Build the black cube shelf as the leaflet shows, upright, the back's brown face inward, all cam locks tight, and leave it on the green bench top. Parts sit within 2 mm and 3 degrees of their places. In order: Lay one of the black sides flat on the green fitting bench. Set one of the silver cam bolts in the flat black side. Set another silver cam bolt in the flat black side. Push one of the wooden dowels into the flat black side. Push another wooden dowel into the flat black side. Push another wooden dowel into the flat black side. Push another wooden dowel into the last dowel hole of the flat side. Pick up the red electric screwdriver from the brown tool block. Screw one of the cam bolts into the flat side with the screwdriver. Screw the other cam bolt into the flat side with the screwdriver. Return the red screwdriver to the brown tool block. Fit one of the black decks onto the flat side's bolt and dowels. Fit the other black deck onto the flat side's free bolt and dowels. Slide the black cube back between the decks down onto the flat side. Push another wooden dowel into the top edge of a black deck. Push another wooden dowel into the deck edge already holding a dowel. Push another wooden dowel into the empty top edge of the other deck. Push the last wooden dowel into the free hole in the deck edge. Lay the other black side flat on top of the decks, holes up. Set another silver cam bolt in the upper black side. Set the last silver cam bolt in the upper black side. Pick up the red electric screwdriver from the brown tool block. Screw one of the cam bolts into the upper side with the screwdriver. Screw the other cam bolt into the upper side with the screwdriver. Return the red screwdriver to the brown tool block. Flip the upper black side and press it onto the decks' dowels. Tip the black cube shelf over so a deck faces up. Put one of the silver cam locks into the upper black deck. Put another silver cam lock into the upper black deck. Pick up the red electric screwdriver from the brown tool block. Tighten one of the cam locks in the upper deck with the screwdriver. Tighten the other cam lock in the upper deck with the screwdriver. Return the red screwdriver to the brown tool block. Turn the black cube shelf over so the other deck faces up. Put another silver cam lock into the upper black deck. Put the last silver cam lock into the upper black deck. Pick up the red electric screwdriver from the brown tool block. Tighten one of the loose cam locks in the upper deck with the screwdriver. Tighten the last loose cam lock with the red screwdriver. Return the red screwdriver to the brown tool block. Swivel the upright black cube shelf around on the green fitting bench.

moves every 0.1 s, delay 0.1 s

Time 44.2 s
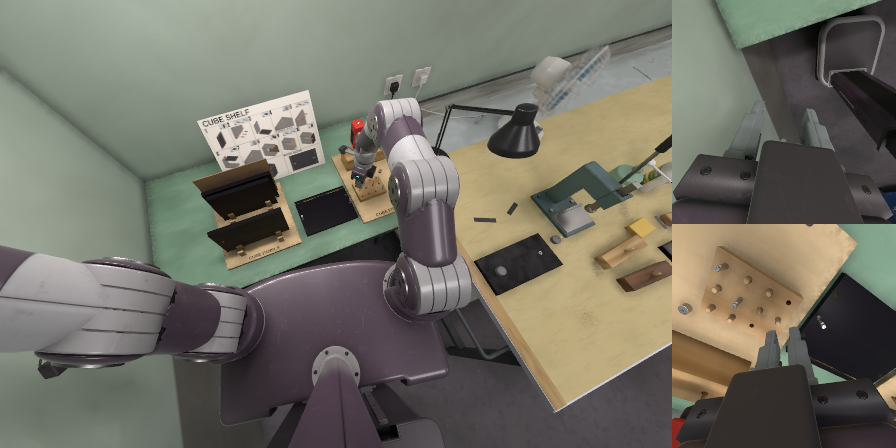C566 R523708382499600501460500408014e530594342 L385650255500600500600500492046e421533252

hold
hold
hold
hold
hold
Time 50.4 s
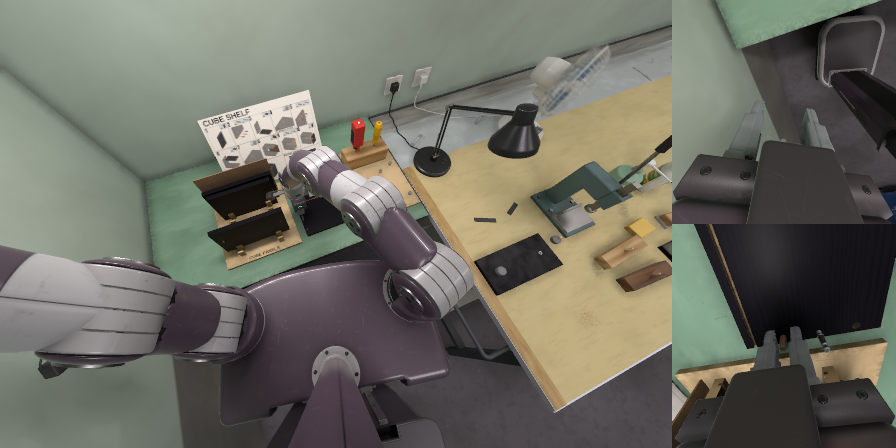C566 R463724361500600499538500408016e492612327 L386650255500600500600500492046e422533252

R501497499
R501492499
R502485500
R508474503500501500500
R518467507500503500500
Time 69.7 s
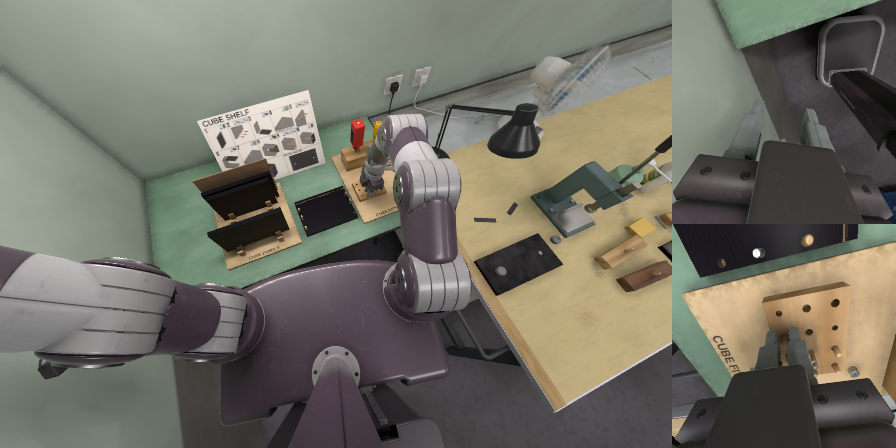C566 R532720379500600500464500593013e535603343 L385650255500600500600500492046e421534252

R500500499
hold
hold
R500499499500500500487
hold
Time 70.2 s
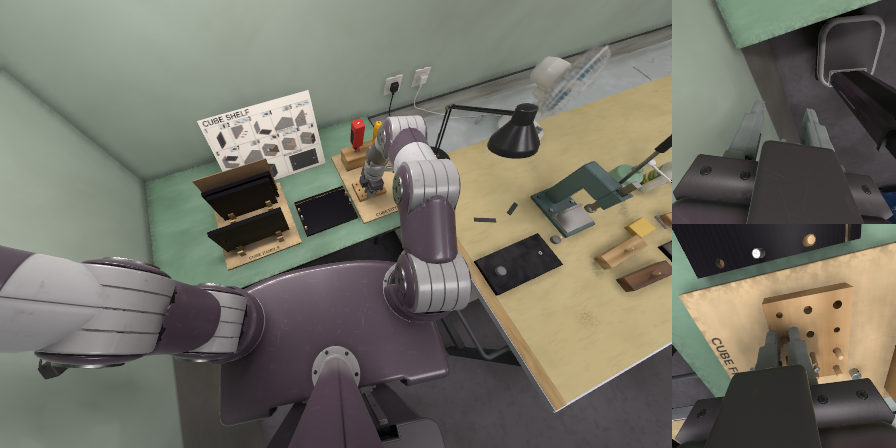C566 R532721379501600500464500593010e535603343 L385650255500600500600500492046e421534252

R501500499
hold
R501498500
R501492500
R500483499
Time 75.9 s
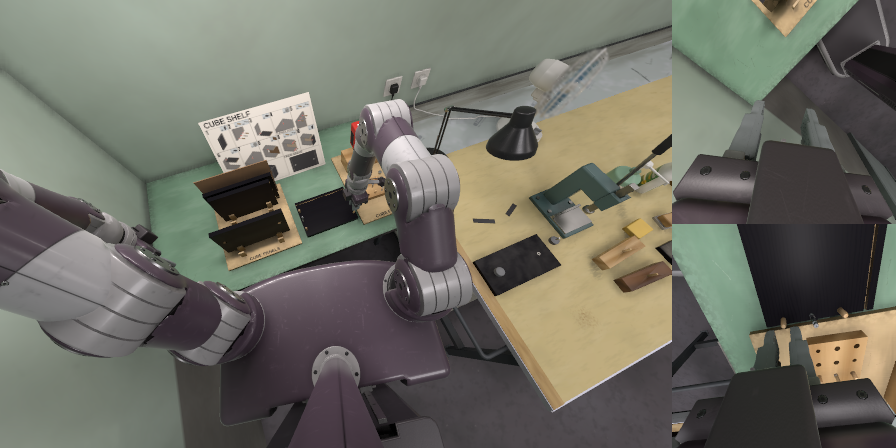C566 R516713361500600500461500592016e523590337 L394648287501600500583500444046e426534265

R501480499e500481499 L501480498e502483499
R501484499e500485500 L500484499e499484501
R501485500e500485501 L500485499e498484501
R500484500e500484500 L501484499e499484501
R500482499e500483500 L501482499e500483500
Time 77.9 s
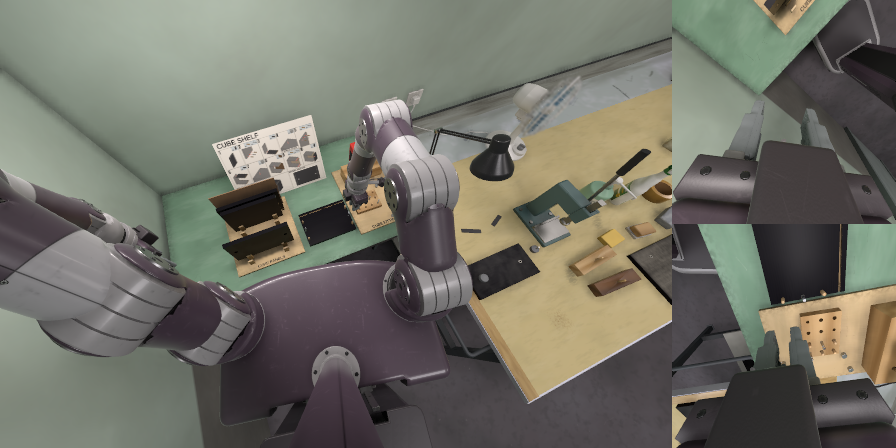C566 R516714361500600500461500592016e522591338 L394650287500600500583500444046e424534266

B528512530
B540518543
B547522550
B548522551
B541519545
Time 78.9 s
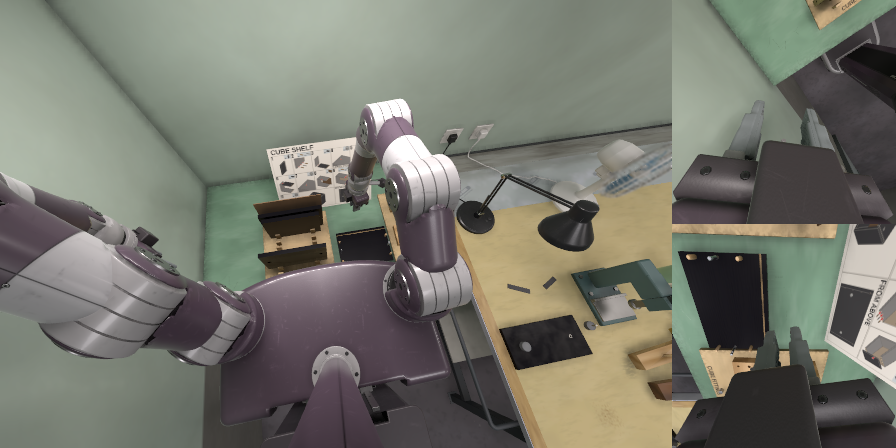C566 R517713360500600500461500592016e523590338 L394649286500600500583500444046e426534265

hold
hold
hold
hold
hold
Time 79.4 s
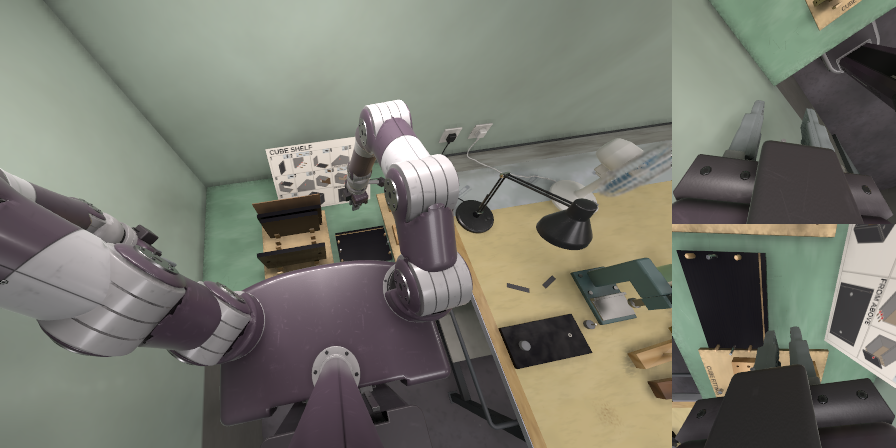C566 R517714360500600500461500592016e524591337 L394650286501600500583499444046e425534265

hold
hold
R506495503500501500540
R512490506500502500540
R523480511500503500540
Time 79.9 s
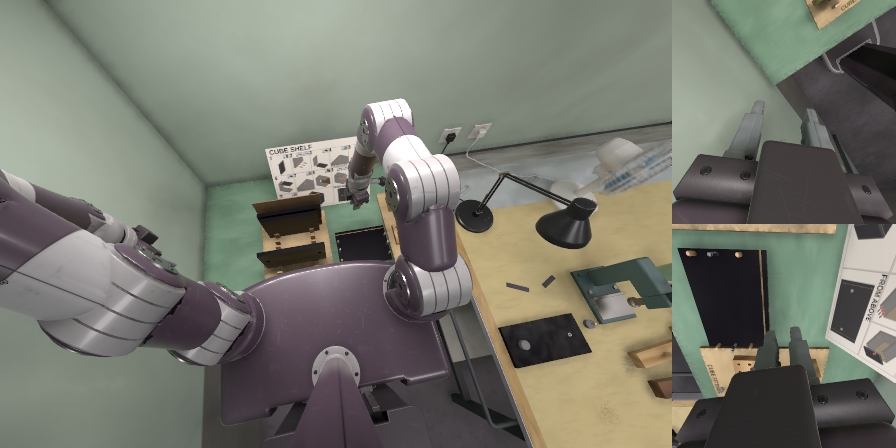C566 R519712362500600500462500593016e525589338 L394650287501600500583499444046e425534266

R533473515500504500540
R542469518500505500540
R547469521500505500540
R550471523500505500500
R551476524500505499500
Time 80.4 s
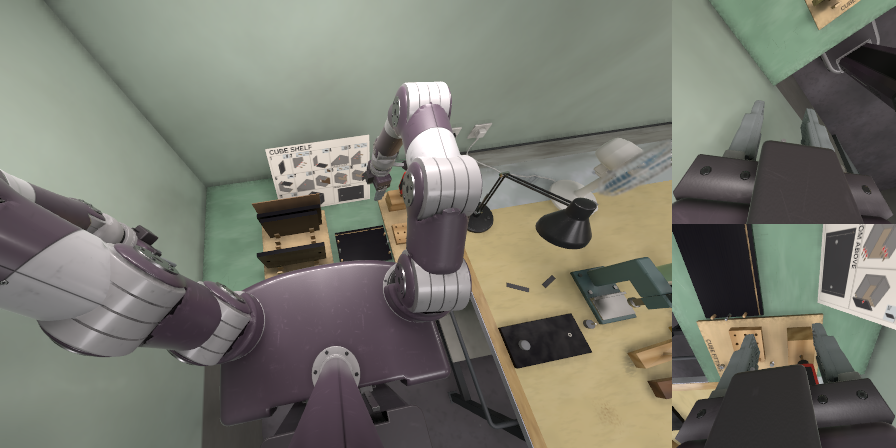C566 R539697372499600500470499595064e540579338 L394650287501600500583499444046e424534266

R552481525500506499500
R553485525500506499500
R551490523500505499500
R547494522500504499500
R535497516500503499500
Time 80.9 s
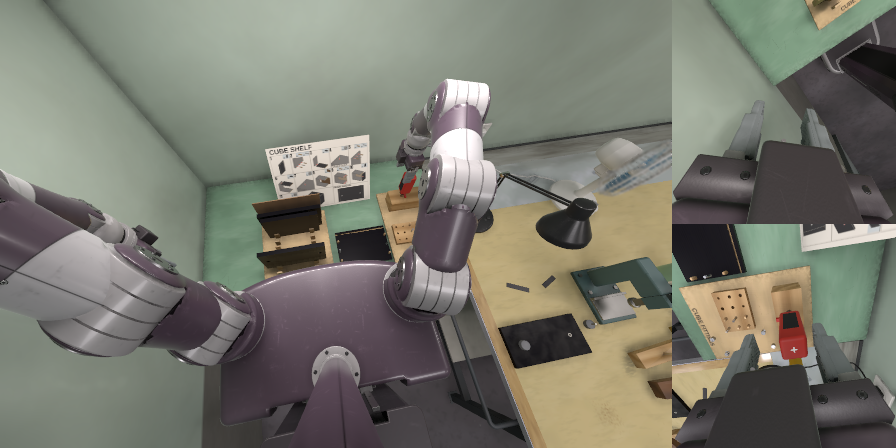C566 R565691386499600500479500598064e556582339 L394650287501600500583499444046e424534266

R523498510500502499500
R510499504
hold
hold
hold
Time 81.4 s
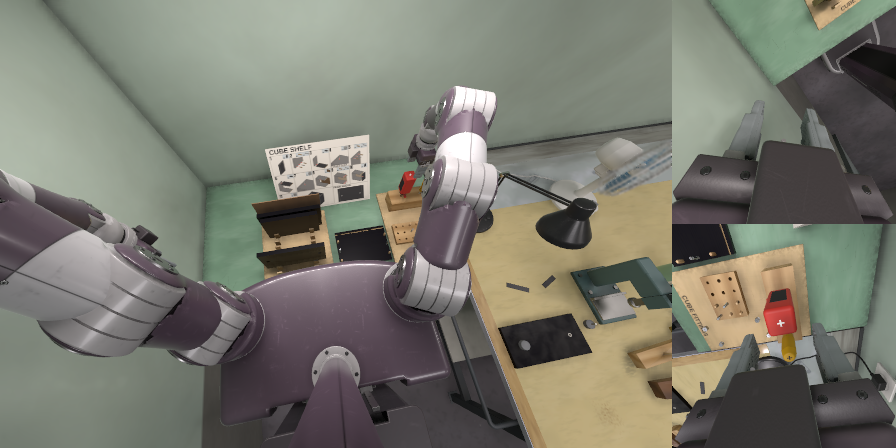C566 R571690388500600500481500598064e559585339 L394650287501600500583499444046e424534266

hold
hold
R500505499500501500500
R499512498
R498522497
R498530496501500500500
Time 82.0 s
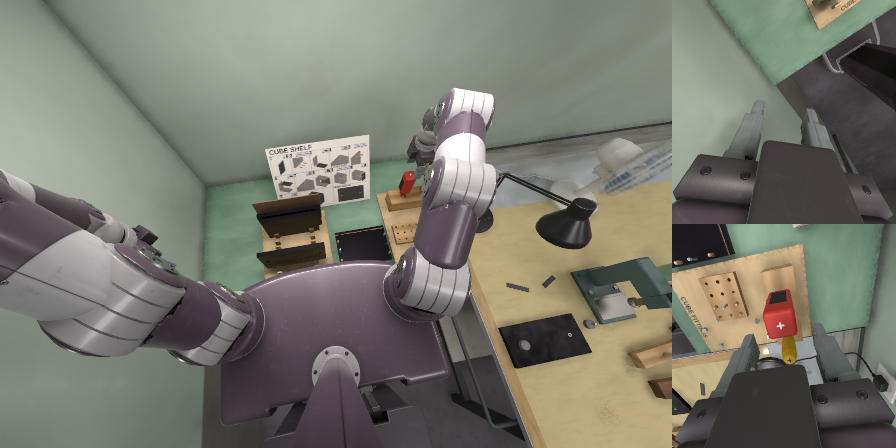C566 R571694388500600500482500598064e559589341 L394650287501600500583499444046e424534266

R499533497
R500532498
R500531499
R500530499
R500523499
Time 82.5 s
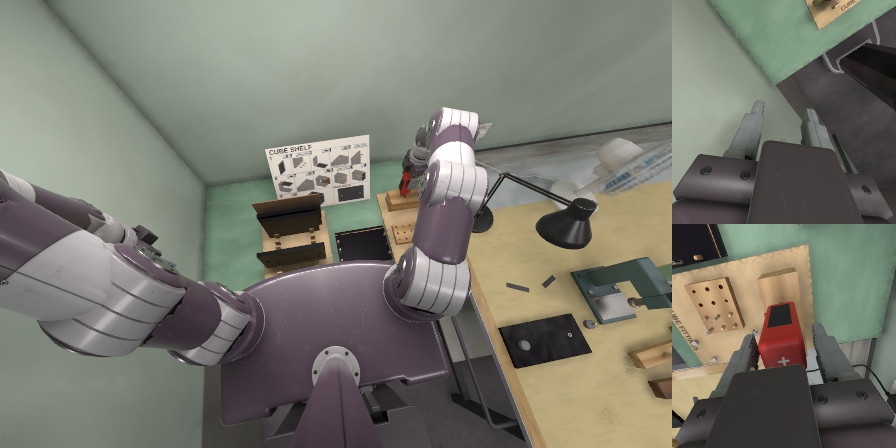C566 R570711387500600500482500598064e559603343 L394650287501600500583499444046e424534265

R500516499
R500507499
hold
hold
R500499499500500500460
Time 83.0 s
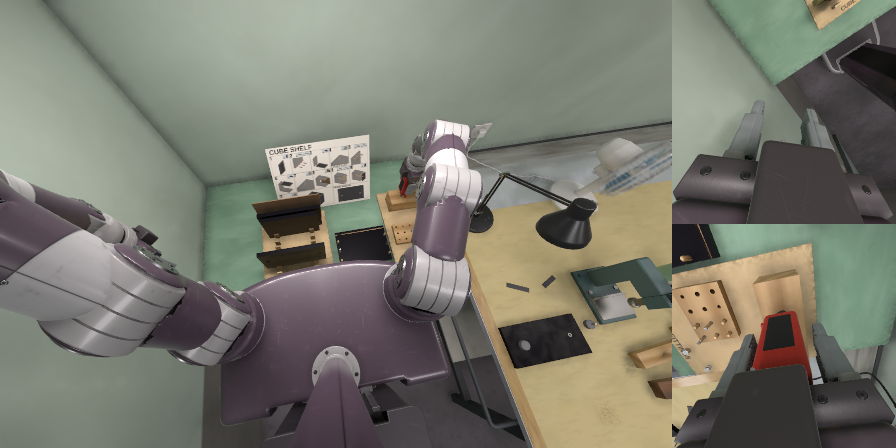C566 R570718387500600500482500598064e560607343 L394650287500600500583499444046e424534265

R500499499500500500460
R500499499500500500460
R500499500501500500490
R500499500501500500490
R500499500501500500490
R500498500
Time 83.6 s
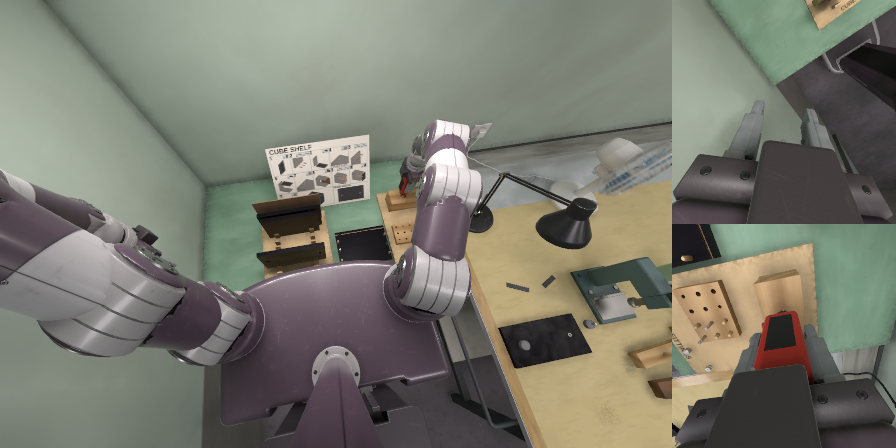C566 R570717387500600500482500598046e559607343 L394650287501600500583499444046e424534266

R500490500
R500480500
R500464500
R499453499
R494450495
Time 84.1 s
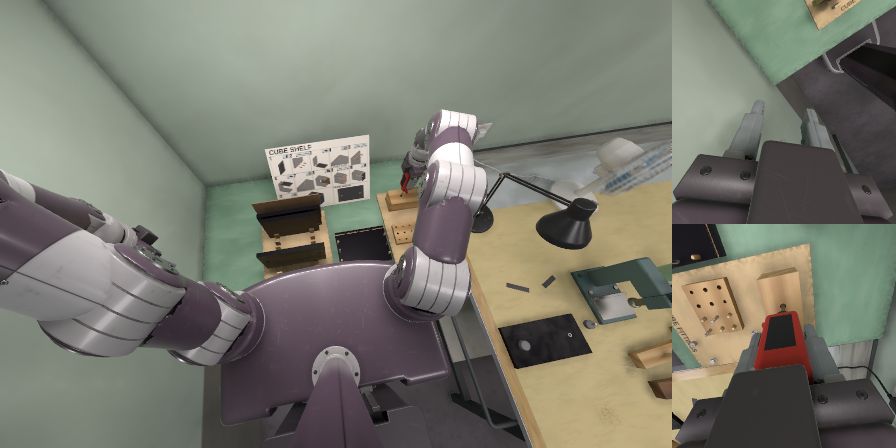C566 R570705387500600500482500598046e559596341 L394650286500600500583499444046e424534265

R487455488
R472475475
R458493463
R451505456
R449507454499500501500
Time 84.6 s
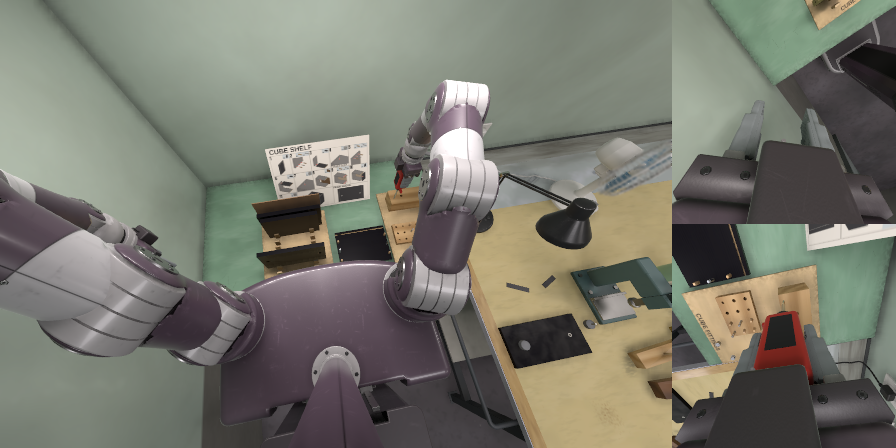C566 R554695374501600502482499598046e550578336 L394650287500600500583499444046e424534266

R450507454
R450507455
R451507455
R451507455
R450507455
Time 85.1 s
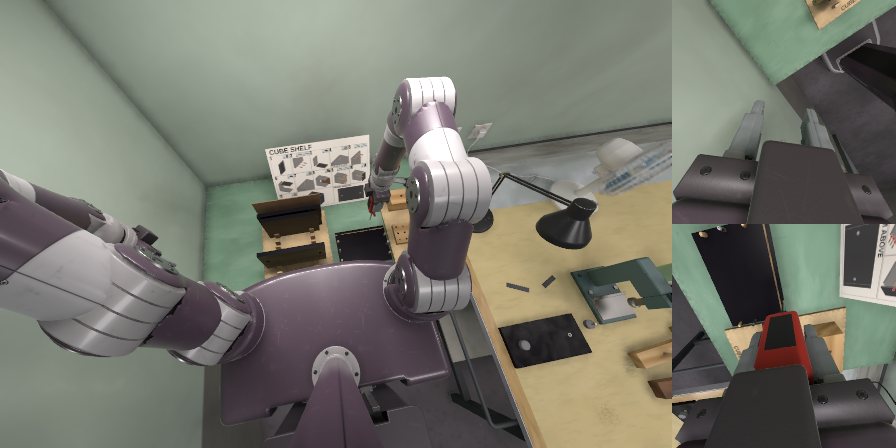C566 R529700351501600501482499598046e531575331 L394650287500600500583499444046e424534266

R450508455e455503492 Le500500499
R452507457
R457506460
R469505469
R479502481
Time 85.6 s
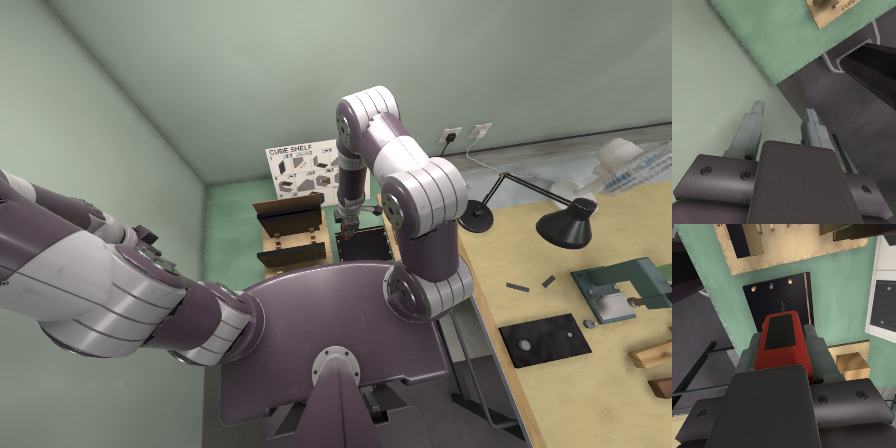C566 R507704330501600501482499598046e509577325 L394650287501600500583499444046e425534266

R490500491499499501500
Re498500499 Le500500499
R502498499
hold
hold
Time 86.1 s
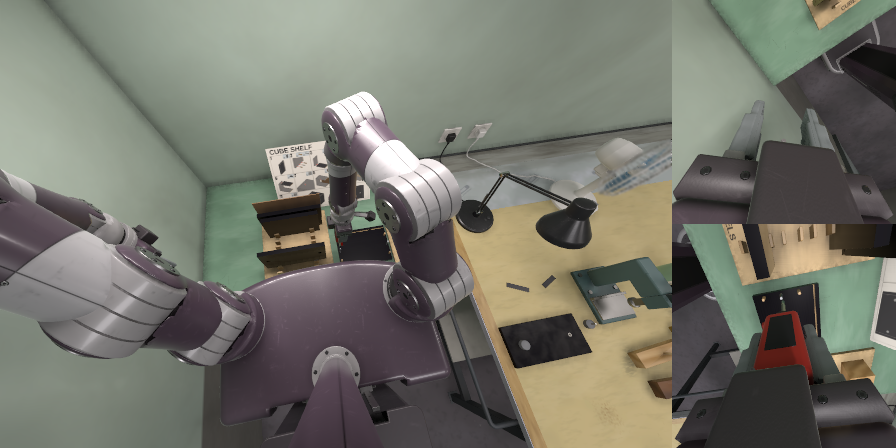C566 R504704328500600500481500598046e507577324 L394650287501600500583499444046e425534266

R501504497
R501509495500501500500
R502510496
R501509498
R501507499
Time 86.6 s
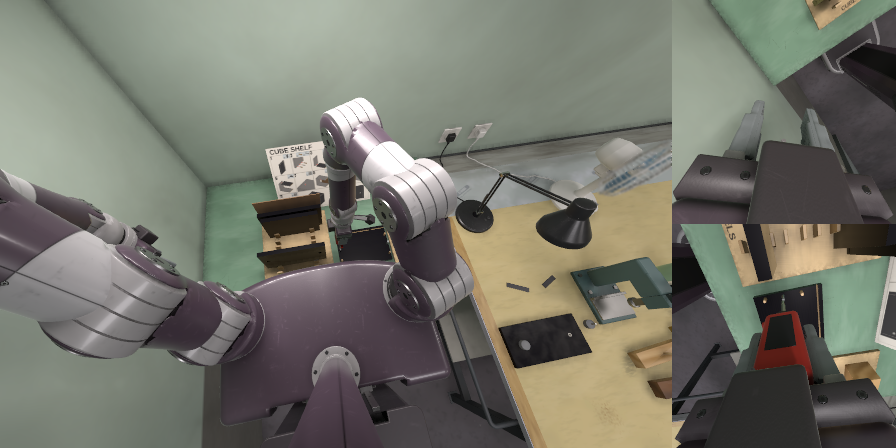C566 R504709327500600500482500598046e506582325 L394650287501600500583499444046e425534266

R501506498
R501500499
hold
hold
hold
hold
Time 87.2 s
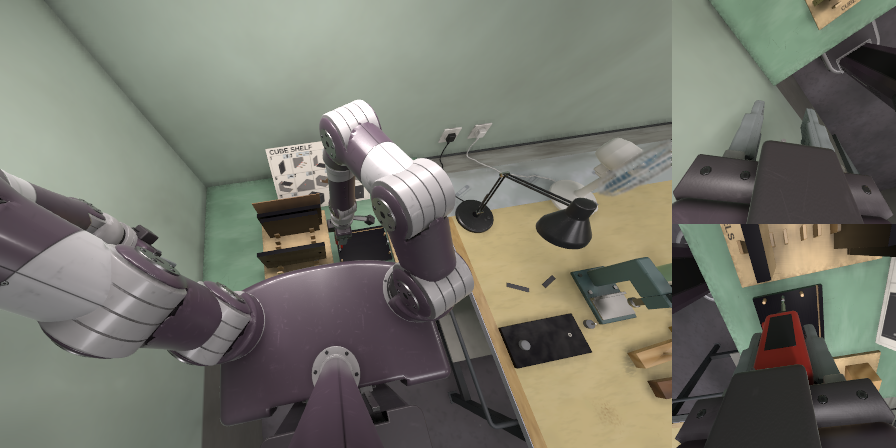C566 R504709327500600500482500598046e506582325 L394650287501600500583499444046e425534266

R502499498
R502500498
R502502498
R502503499
hold
hold
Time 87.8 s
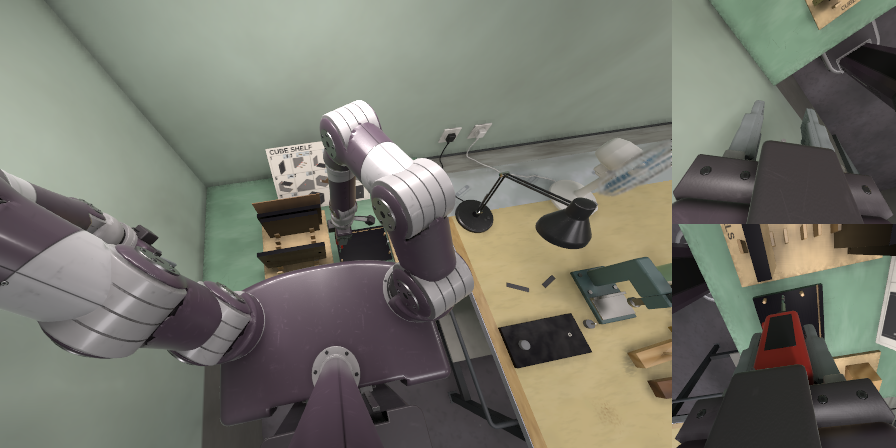C566 R504710328500600500482500598046e506582326 L394650287501600500583499444046e425534266

hold
hold
hold
hold
hold
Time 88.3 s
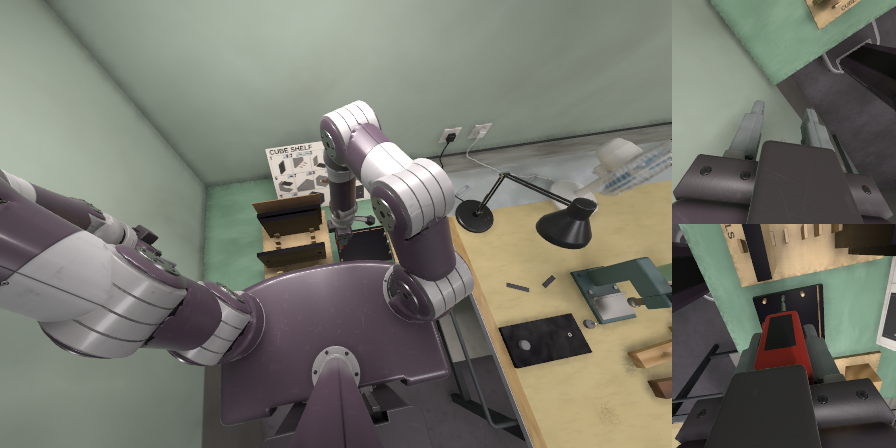C566 R504710327500600500482500598046e506582326 L394650287501600500583499444046e425534266

hold
hold
hold
hold
hold
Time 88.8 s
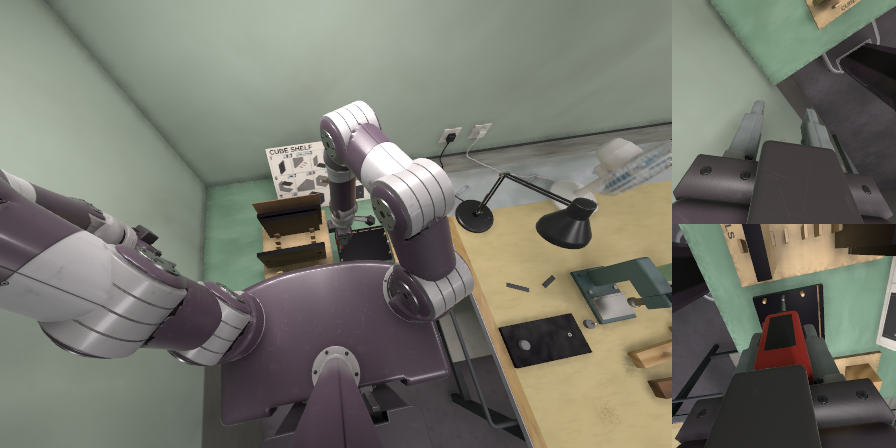C566 R504710327500600500482500598046e506582326 L394650287501600500583499444046e425534266

hold
hold
R501501499
R501503499
R501505499
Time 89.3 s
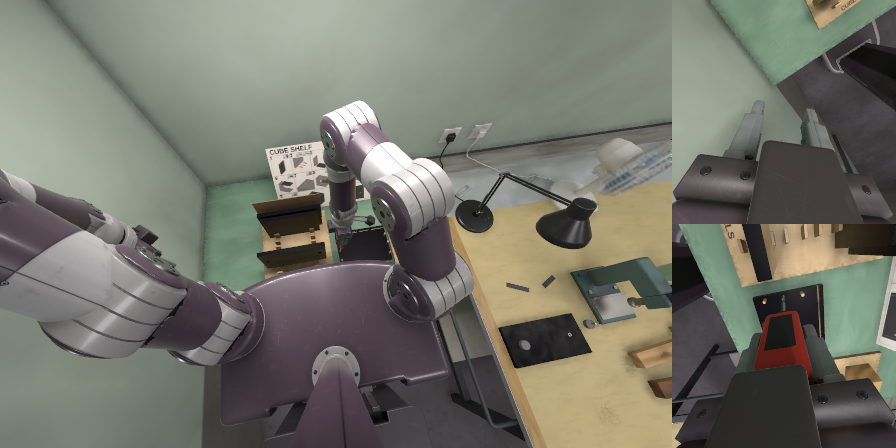C566 R504710327500600500482500598046e506583326 L394650287501600500583499444046e425534266

R501506499
R502507499
R502507500
hold
hold
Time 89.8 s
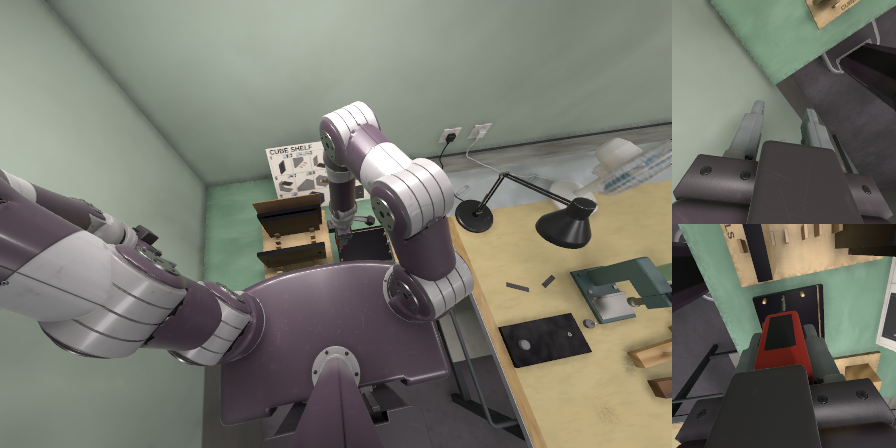C566 R504710328500600501481499598046e506583326 L394650287501600500583499444046e425534266

hold
R501507499
hold
R502507500
hold
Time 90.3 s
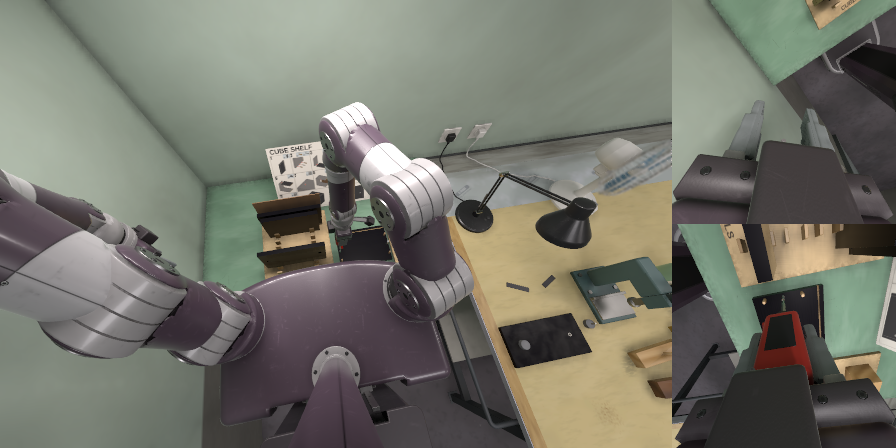C566 R504711328500600501481499598046e505583326 L394650287501600500583499444046e425534266

hold
R501507499
hold
hold
R502507500
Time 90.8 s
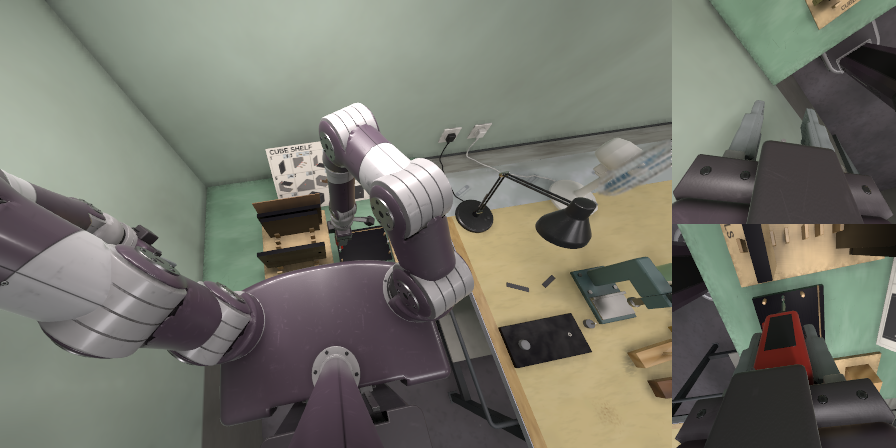C566 R504711328500600501481499598046e505584326 L394650287501600500583499444046e425534266

R502507500
hold
R501507499
R501507499
R502507500
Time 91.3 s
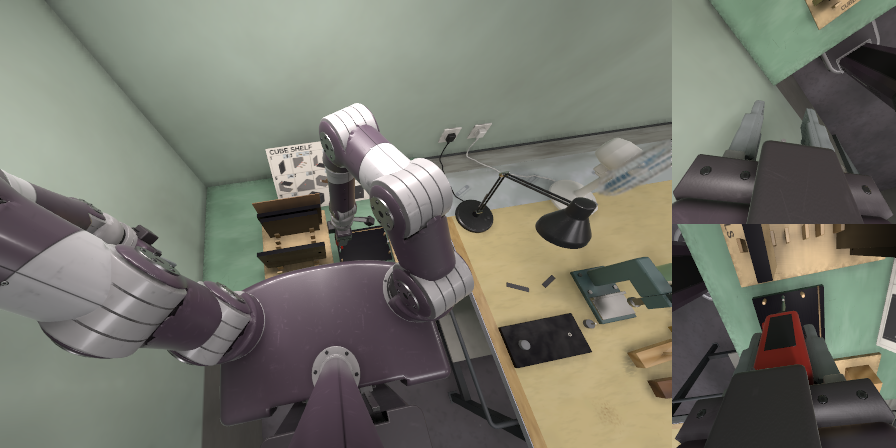C566 R504711328500600501481499598046e505584326 L394650287501600500583499444046e425534266

R502507500500501501500
R502507500
hold
R501507500
R501507500
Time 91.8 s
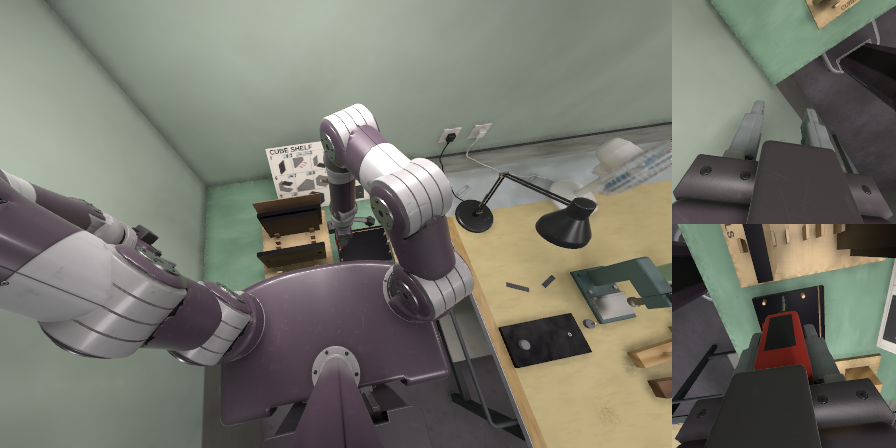C566 R504712328500600501480499598046e505584327 L394650287501600500583499444046e425534266

hold
hold
hold
hold
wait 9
R502499500
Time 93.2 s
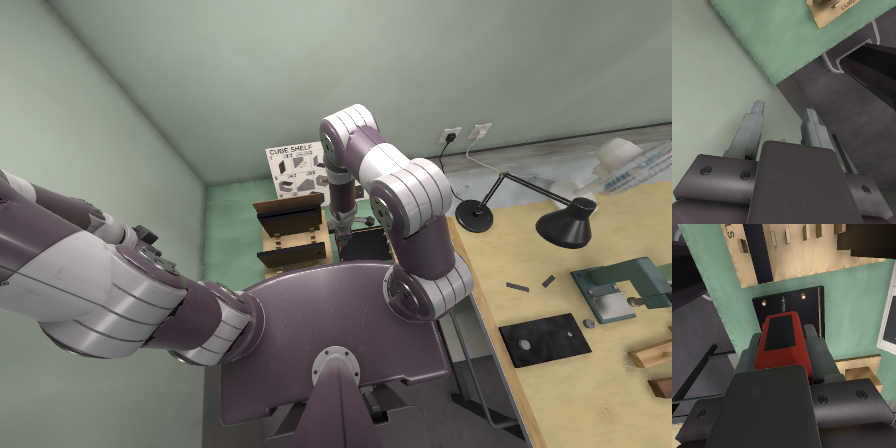C566 R504712328500600500480500598046e505585327 L394650287501600500583499444046e425534266

R502492500
R503480500
R508472501
R526478503
R545490506
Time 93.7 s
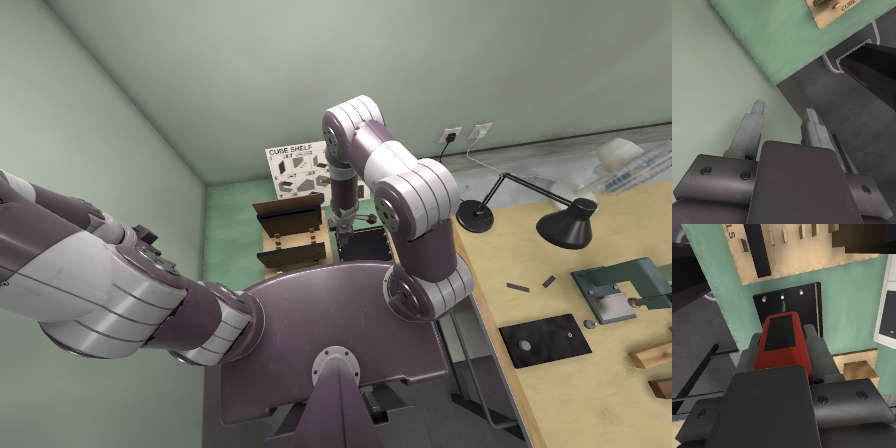C566 R507704328499600501482499598046e511576325 L394650287501600500583499444046e425534265

R556498509
R559500510
R560500510
R558499509
R554499508
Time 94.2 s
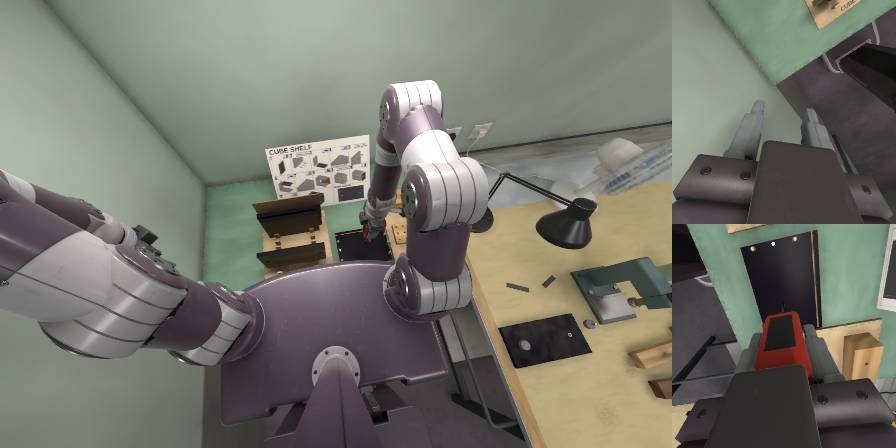C566 R535703333498600500482500598046e539576332 L394649287501600500583499444046e424534265

R548499507
R536499506e529501498
R524499505e517501498
R511498503500500499500e506500498
R503498501e500500499
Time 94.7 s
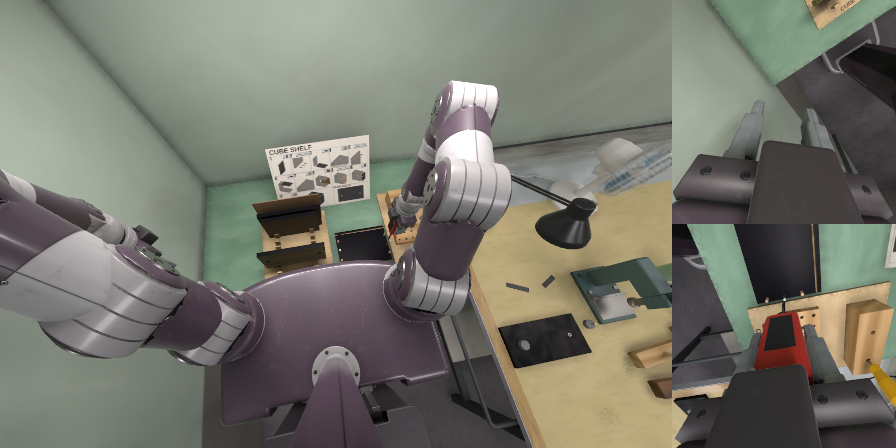C566 R554704336499600500482500598046e554577331 L393650287501600500583499444046e424534266

Re498500499
hold
hold
R499505498
R497510498500500499500
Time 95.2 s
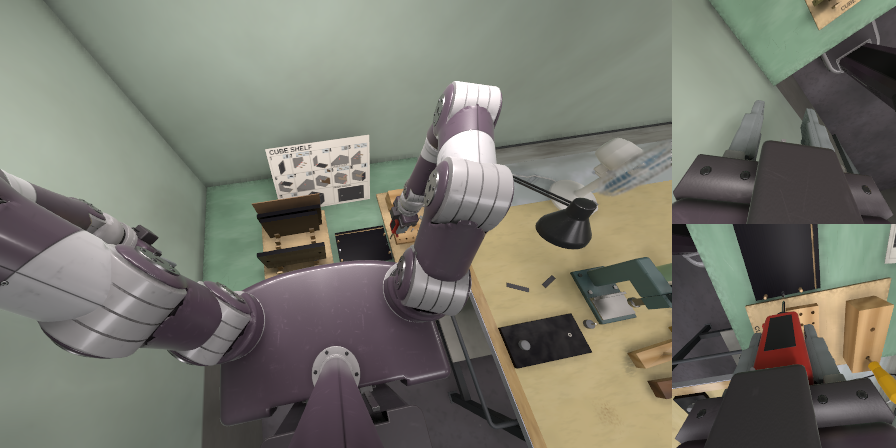C566 R554704337500600500482500598046e554577332 L394650287501600500583499444046e424534266

R497511499
R498509499
R499506499
R500504499
R500504498
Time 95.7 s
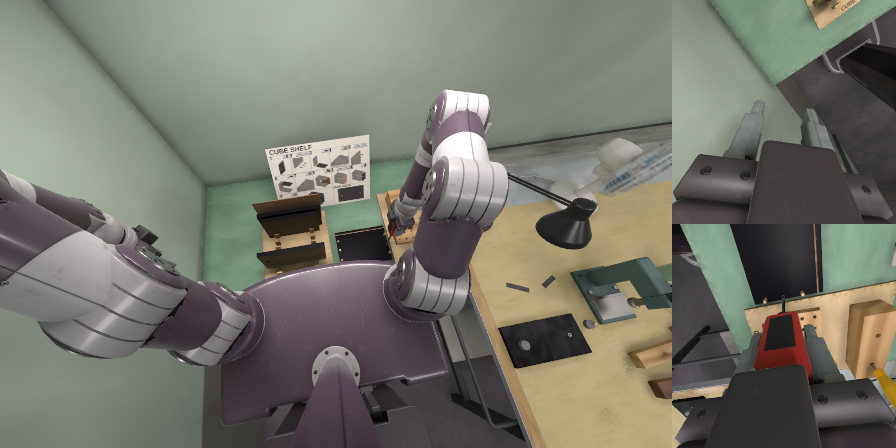C566 R553709336501600500482500598046e553582333 L394650287501600500583499444046e425534266

R500504498
R500505499
hold
hold
hold
